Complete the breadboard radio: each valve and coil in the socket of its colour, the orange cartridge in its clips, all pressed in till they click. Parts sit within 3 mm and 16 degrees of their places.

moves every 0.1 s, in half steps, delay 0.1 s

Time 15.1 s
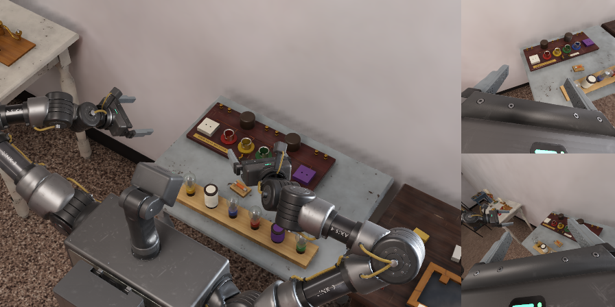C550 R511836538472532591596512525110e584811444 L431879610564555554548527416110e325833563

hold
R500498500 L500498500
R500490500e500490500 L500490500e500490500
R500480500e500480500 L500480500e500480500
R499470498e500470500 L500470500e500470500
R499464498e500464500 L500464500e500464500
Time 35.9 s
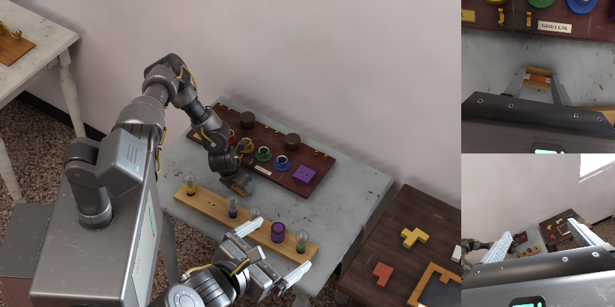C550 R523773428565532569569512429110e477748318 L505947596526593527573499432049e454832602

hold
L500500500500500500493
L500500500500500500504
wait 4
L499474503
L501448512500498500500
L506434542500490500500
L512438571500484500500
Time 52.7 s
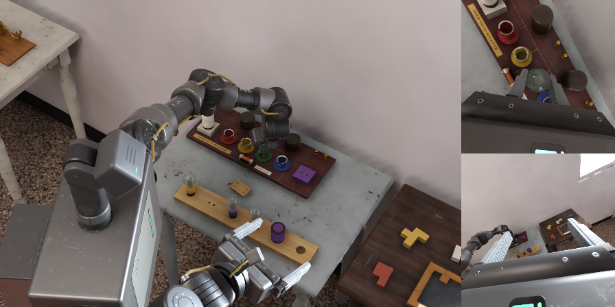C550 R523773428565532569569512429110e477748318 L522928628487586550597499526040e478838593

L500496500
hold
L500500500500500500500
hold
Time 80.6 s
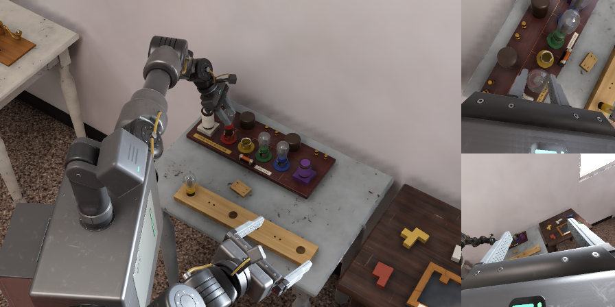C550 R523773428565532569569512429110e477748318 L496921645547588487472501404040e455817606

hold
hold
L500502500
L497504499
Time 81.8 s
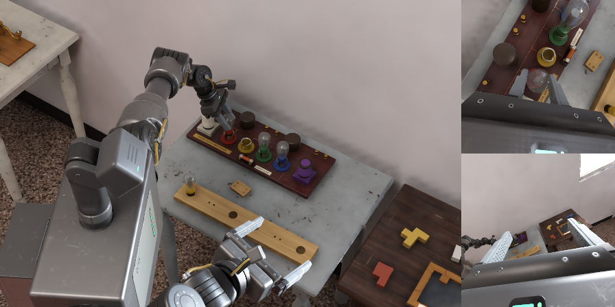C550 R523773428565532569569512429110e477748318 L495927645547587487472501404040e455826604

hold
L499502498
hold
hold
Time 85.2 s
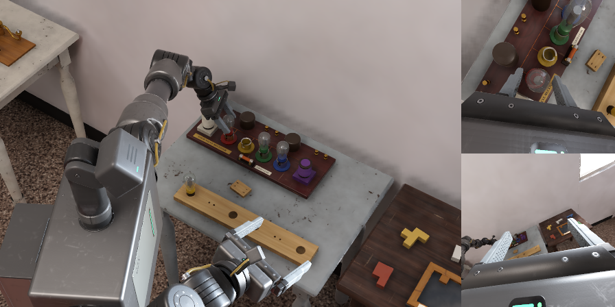C550 R523773428565532569569512429110e477748318 L495928645547587488472502404059e455827603

L482456505
L464432500498496501500
L444422482500490500500
Re500500500 L431438452500486500500e431374513
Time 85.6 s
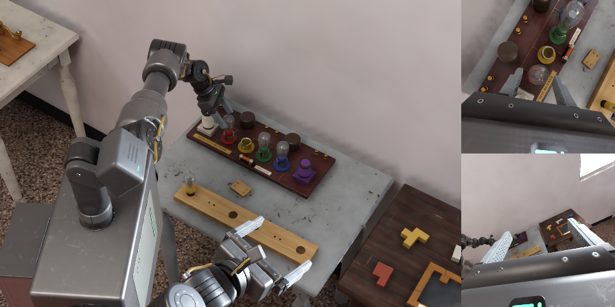C550 R523773428565532569569512429110e477748318 L490919646547588488474501403059e449808607

L427468421498484501500e451408502
L432494406498482501500e464438497
L436508398497482499500
L438514397497482499500
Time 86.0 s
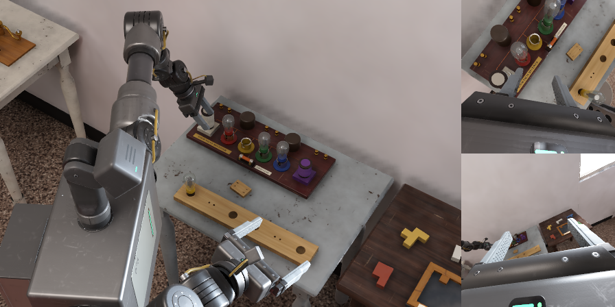C550 R523773427565532569569512429110e477748318 L475912629548588495486501401059e440793607

L434516400498480501500
L435514401498480501500e516514502
L436514398498482501500e531536503
Re499500498 L440516408498484501500e536556503
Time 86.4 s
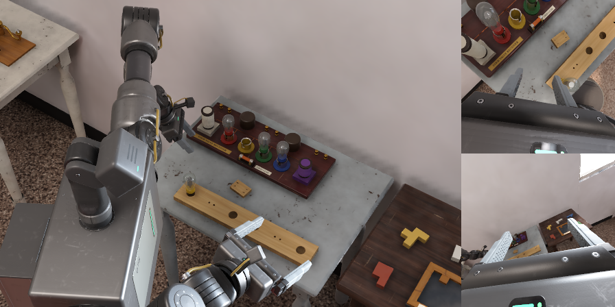C550 R523773428565532569569512429110e477748318 L464915611548588500499501400059e440793607

L451520424498488501500e528566503
L466518450497492499500
L484510477499496498500
hold
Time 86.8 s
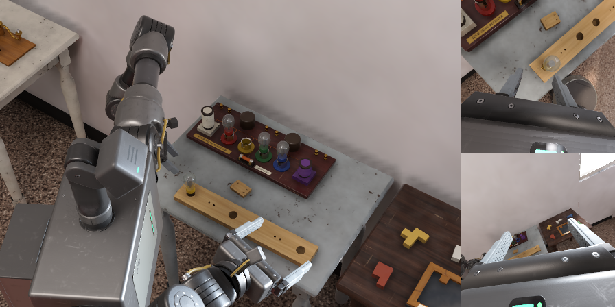C550 R523773428565532569569512429110e477748318 L453919594547588504509500400059e446805607

hold
hold
L517502493
L532508486
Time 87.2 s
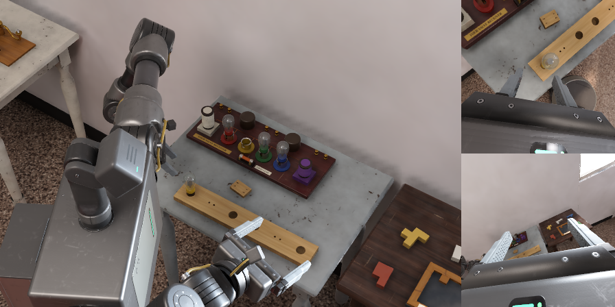C550 R523773428565532569569512429110e477748318 L453919594548588504509500400059e446805607

L543514481
L549518479
L545532481
L533544485
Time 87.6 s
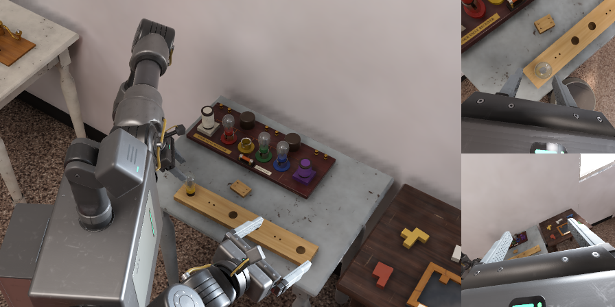C550 R523773428565532569569512429110e477748318 L461922591548588504509500400059e447806607

L516546492
L505540497
L500530500
L498520501
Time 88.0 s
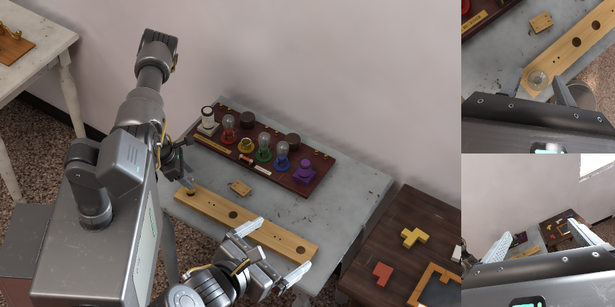C550 R523773428565532569569512429110e477748318 L466932589548588504509500400059e449815606

hold
L500502500
hold
L500500500500500500476
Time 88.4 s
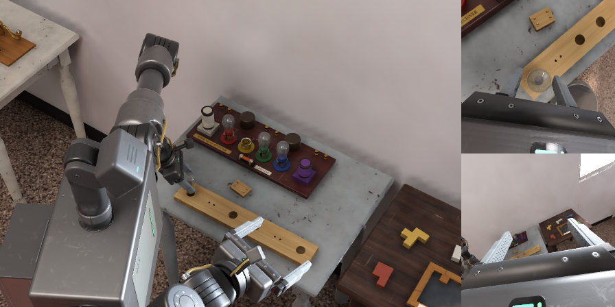C550 R523773428565532569569512429110e477748318 L465933589548588504509500400059e449816606

hold
hold
hold
hold
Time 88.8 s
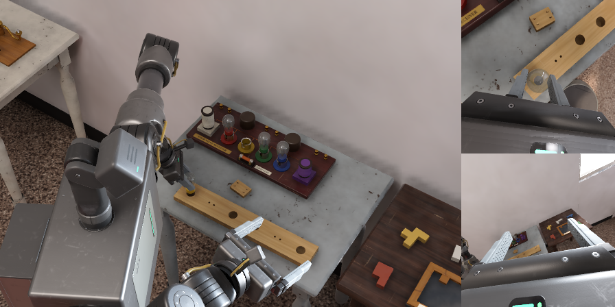C550 R523773428565532569569512429110e477748318 L465933589548588504509500400040e449816606

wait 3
L500474500
L503450505500498500500
L518442519500480500500
L532448534500460500500
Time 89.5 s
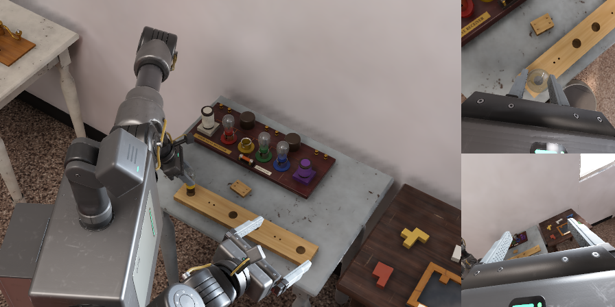C550 R523773428565532569569512429110e477748318 L467926591547588507514500401040e448808607

L544462547500446500500
L549476558500438500500
L550488560498434501500
L550492560498434501500
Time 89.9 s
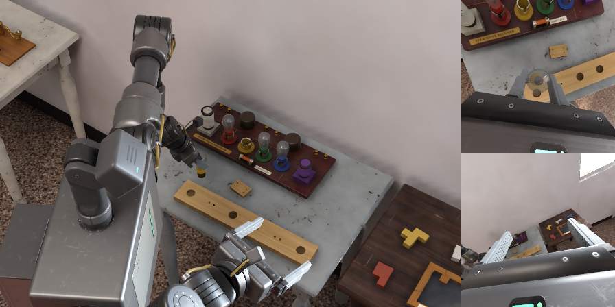C550 R523773428565532569569512429110e477748318 L477920602540588526555500416040e447799607

L550492560500434500500
L549490558501432502500
L548492557501432502500
L548492557501432502500
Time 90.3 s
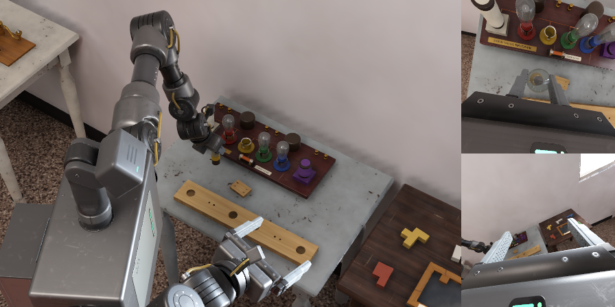C550 R523773428565532569569512429110e477748318 L487918614524588541587499451040e448799607

L548494557501432502500
L545494556501432502500
L545496556498430501500
L545496552498432501500
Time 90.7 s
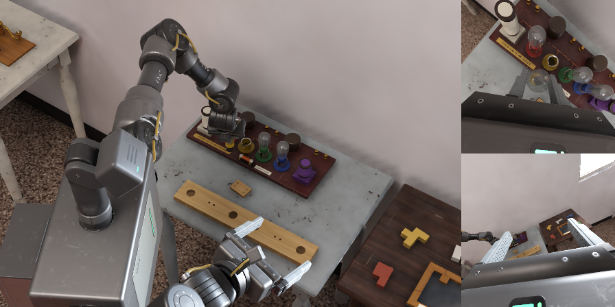C550 R523773428565532569569512429110e477748318 L497917627501588548600499499040e457809606

L545500549501436502500
L544508543501444502500e572554475
L533522531500464500500
L523528520500486500500
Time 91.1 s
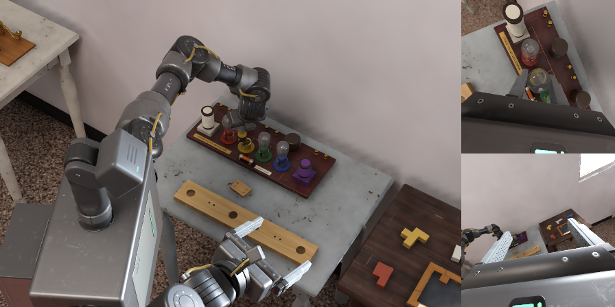C550 R523773428565532569569512429110e477748318 L506918636483588544593500537040e470820602

L510520510
L502508503500500500500
hold
hold
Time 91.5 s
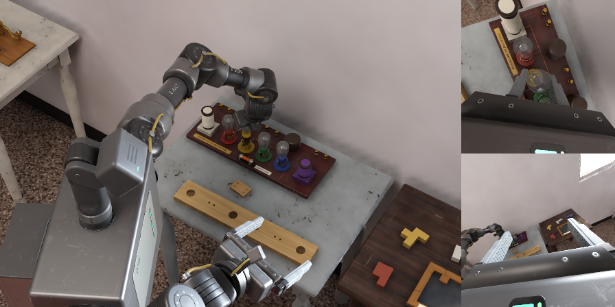C550 R523773428565532569569512429110e477748318 L507921638482588544592500538040e472822600

L501508497
L500516500
L500524500
L500526500
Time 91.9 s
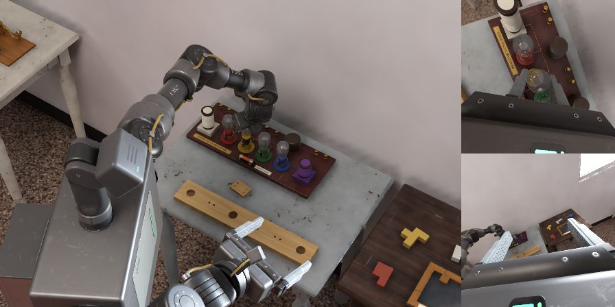C550 R523773428565532569569512429110e477748318 L508923638482588544593500538040e473823600

L500524500
L500518500
L499514498
L500508500
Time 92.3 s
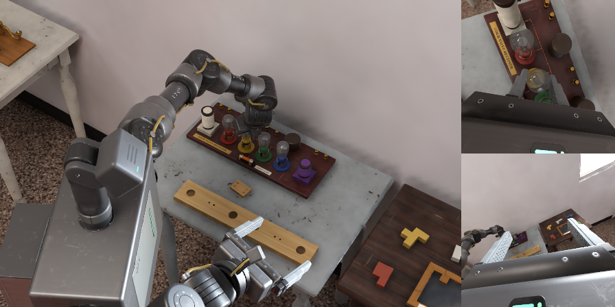C550 R523773428565532569569512429110e477748318 L507928637482588544593500538040e475827599

L500504500
hold
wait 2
L500510500
L500516500
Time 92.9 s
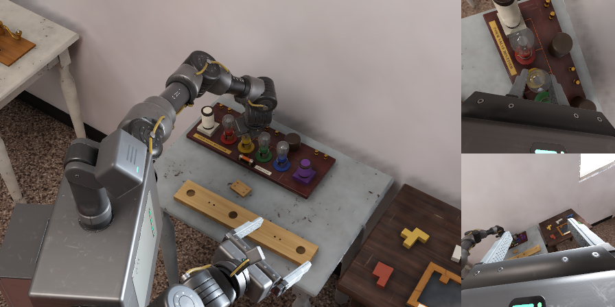C550 R523773427565532569569512429110e477748318 L507928638482588544593500538040e475827598

L502522499
L500528500
hold
L500526500
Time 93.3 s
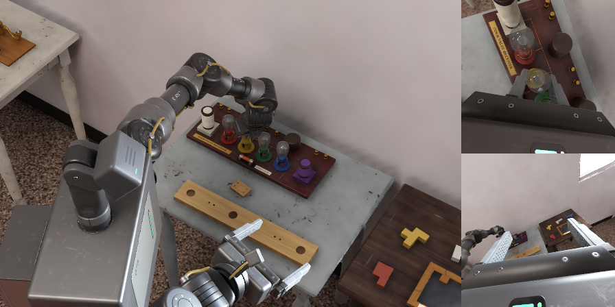C550 R522773426565531569569512429110e477748318 L508929638482587546592499538040e476828598

L500512500496500501500
L500500500
L500496500
hold
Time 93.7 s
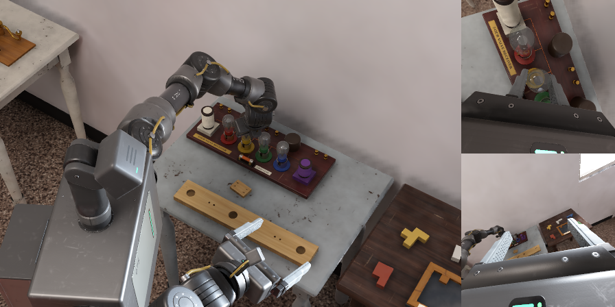C550 R523773428565532569569512429110e477748318 L508929638483588544592499538040e474827599

hold
hold
L500498500500500500500
hold
